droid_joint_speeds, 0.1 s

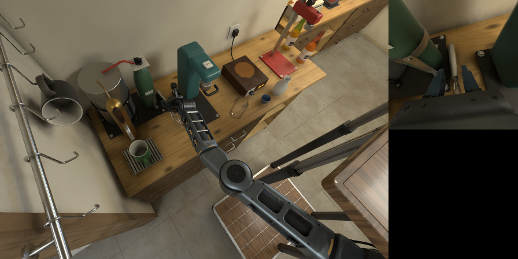R joints 68 77 89 33 118 36 -22, 401 -893 944, 6 -73 -68, -100 -1 -8, 40. Torso joints 375. Camera 626 -390 1749, -29 -32 -90, -83 55 8

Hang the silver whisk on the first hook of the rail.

[0.13, -0.03, -0.06, -0.26, -0.12, -0.07, 0.20, 0.57, 0.000]
